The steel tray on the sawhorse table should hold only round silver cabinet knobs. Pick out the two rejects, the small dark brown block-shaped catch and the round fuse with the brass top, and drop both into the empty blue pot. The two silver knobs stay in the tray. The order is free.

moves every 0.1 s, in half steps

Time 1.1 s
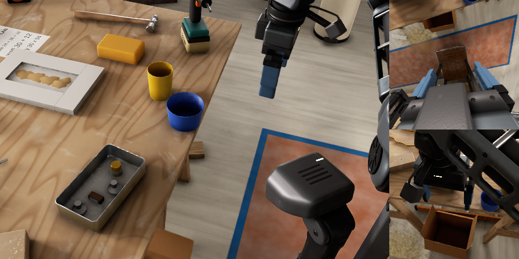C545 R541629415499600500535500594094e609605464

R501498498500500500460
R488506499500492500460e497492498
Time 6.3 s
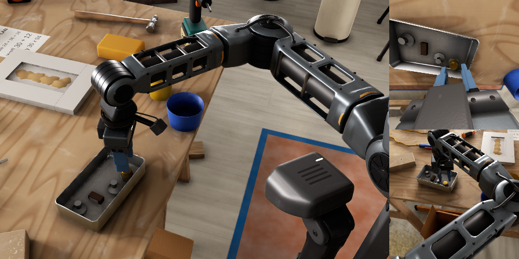C545 R466690413500600500509500600035e545634456

R505540494
R505536494
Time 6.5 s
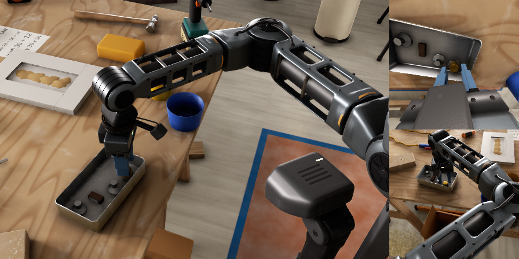C545 R466695412500600500509500600035e545637456

R504518498e500504500
R503506500e500500500
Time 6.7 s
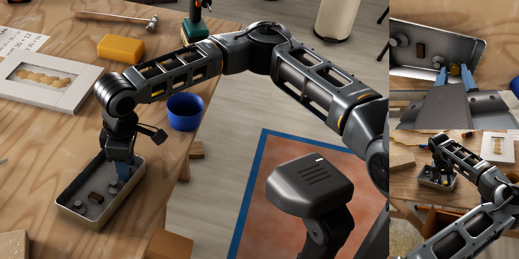C545 R466697412500600500509500600035e545638456

R500502500499500502480e500500500
Re500502500
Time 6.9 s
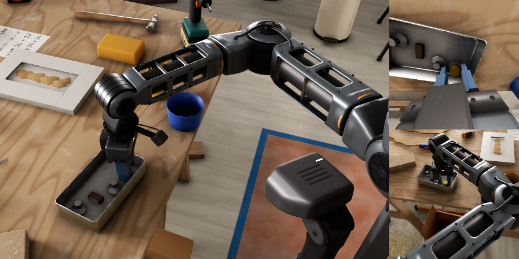C545 R466698412500600500509500600035e545638456

R503500500
hold
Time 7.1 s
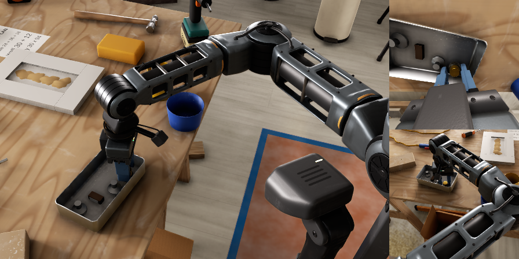C545 R466698412500600500509500600029e546638456

hold
hold
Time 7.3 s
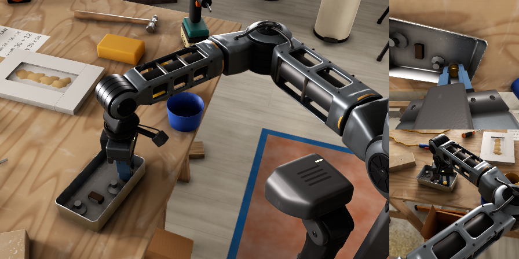C545 R466698412500600500509500600023e546639456

hold
hold
R501474498500500500490
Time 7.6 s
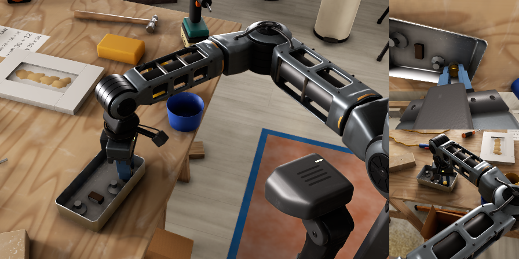C545 R466698412500600500509500600023e546639456

R500448500
R500422500
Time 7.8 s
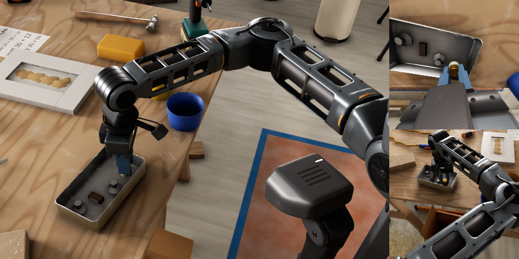C545 R466691412500600500509500600023e546636456

R503410502500498500500
R514426518500492500500e512458507
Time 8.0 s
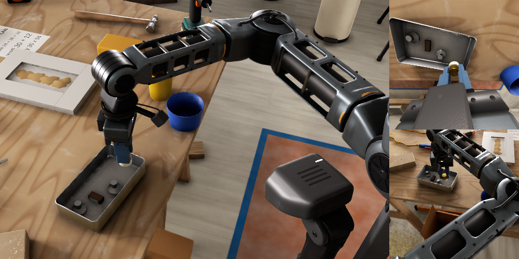C545 R466682413499600500507500600023e546632456

R529456539501486498500e533472517
R546480562500480500500e559488528
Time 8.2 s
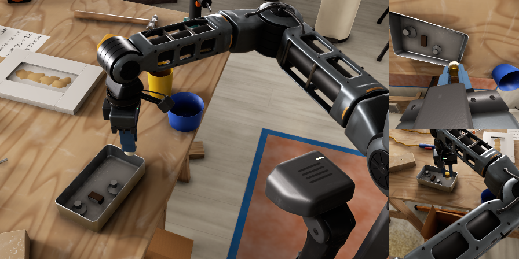C545 R470679418500600500501500600023e549628458

R557496577500476500500
R563496586500474500500
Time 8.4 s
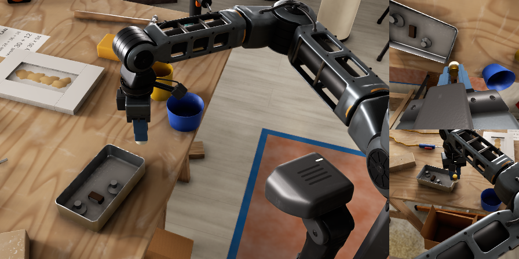C545 R476679427500600500492500600023e557628462

R563500586498474499500
R564500585498476499500e578502523
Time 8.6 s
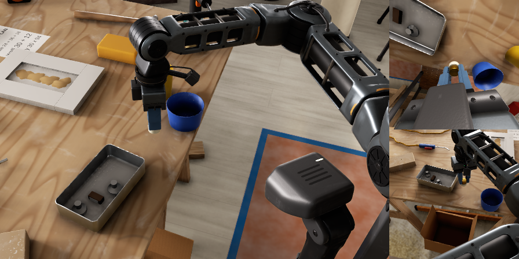C545 R483679436500600499482501598023e566630465

R563498584500476500500e576500519
R563496586502474501500e578500516
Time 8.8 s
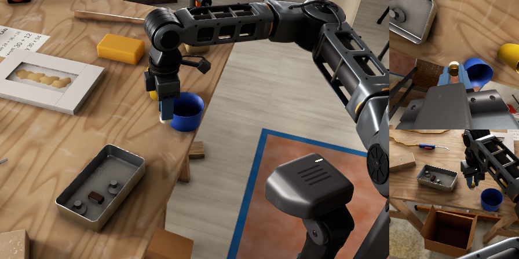C545 R490679446500600500473500596023e575630467

R561498585500474500500e573506512
R556500576501474498500e564504508
